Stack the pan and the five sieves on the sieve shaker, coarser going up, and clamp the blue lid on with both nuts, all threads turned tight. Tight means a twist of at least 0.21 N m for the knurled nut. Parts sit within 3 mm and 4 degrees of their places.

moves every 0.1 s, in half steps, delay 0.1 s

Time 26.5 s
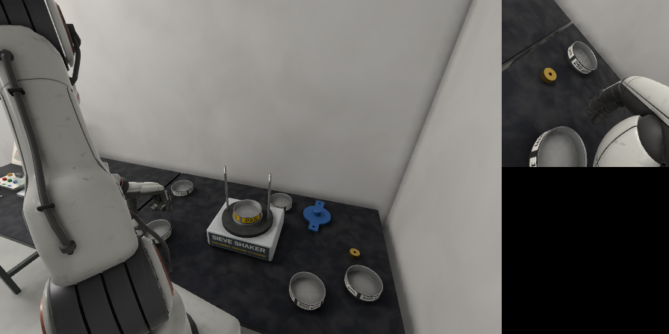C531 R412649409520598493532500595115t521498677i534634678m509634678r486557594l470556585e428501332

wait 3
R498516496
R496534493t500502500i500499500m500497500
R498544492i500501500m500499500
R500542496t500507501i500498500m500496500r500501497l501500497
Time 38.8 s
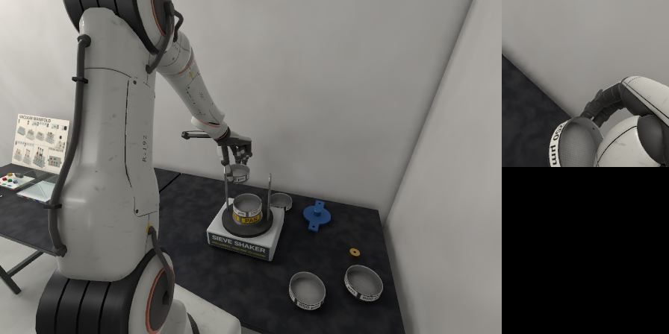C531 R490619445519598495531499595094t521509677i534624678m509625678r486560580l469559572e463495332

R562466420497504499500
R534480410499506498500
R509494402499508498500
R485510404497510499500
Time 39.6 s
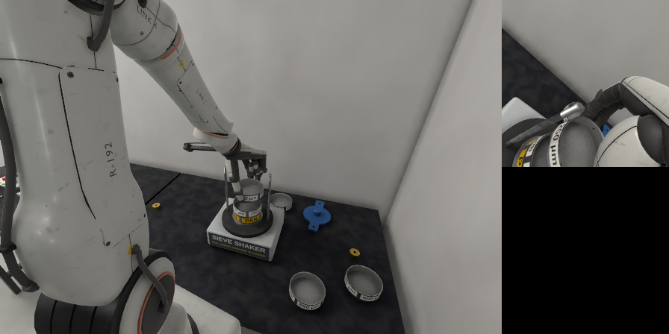C531 R499617410519598493539499592094t521509677i534624678m509625678r486560580l469559572e462486306

hold
R497498499498500501500
hold
hold
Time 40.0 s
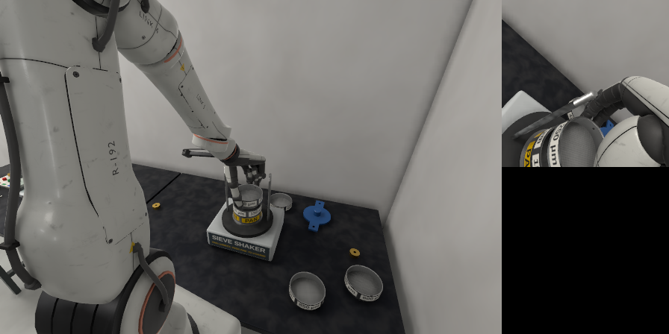C531 R498620409519598492540500592094t521509677i534624678m509625678r486560580l469559572e463486307

R499502498
R498506496499500498500t502517500i499492500r499501499
R498510496
R498512496
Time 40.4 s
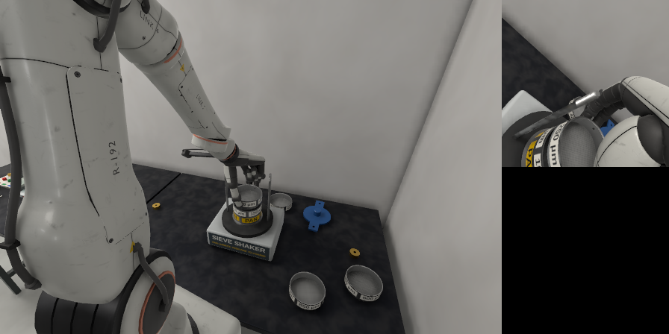C531 R498620409519598491540500592094t521509677i534624678m509625678r486560579l469559572e463486308

R501514497
R501512497502500499500
hold
hold
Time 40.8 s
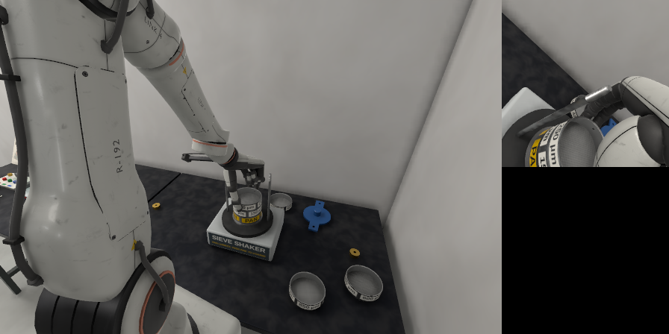C531 R498623409520598491540500592094t522509677i534624678m509624678r485561579l469559572e463487310

hold
Rt500513500i499494500m500493499
Rt500504500i500498500m500498500
Rt500499500i500501500m500501500
R502496499
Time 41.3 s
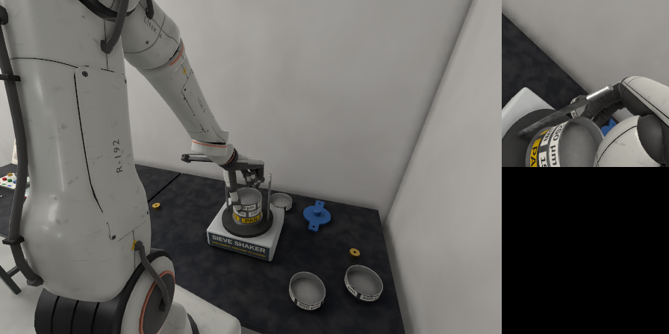C531 R498623409520598491540500592095t521508677i534624678m509625678r485561579l469559572e463487310

R502478499t501500500i500501500m500501500
R503456501t500499500i500502500m500502500
R506448508498500501500t500495500i500505500m500505500r500500501l500500501
R516452521496500500500t500491500i500508500m500508500r501496504l500500504
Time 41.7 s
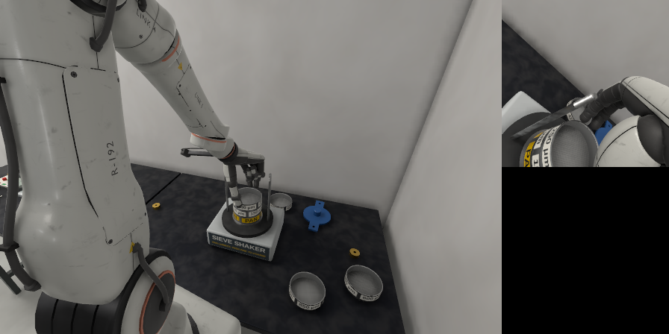C531 R498617409520598492540500592099t522507677i534626678m509627678r485561579l469559572e462486307

R534462543493500499500t500493500r500497509l501497507
R552474561491502500500i500504500r500499506l502497508
R567488571491502500500r500500504l501498506
R574500576494502501500r500500503l500500502
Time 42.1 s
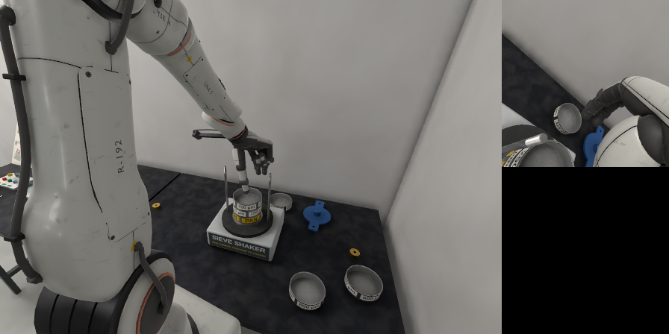C531 R507610419520597486541505591114t522499677i534634678m509634678r486558587l469556580e464487311

R575518573497504499500l500500503
R570534569r500500503
R561554565505504493500r500500503
R552570556507504492500r500500503l501499501
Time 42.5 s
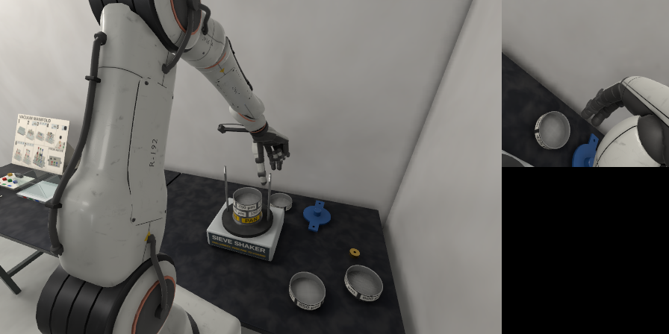C531 R522616436519596482543509590114t522499677i534634678m509634678r486557591l469556583e472495330

R542584550510504493500r500500503l501499501
R537588544510504493500
R529590537508504494500
R521588532508502494500
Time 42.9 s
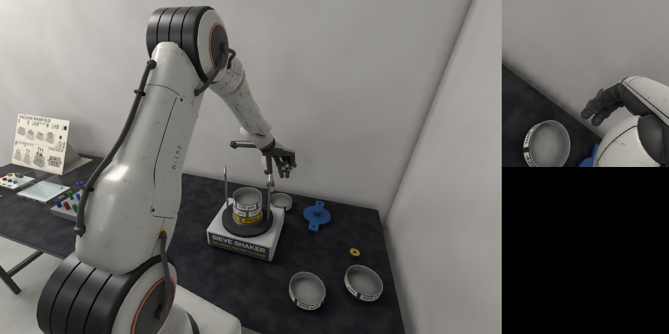C531 R532635447522596484547504588114t522499677i534634678m509634678r486557594l470555585e479507346

R511572517
R504552507
R501524502504500498500
hold
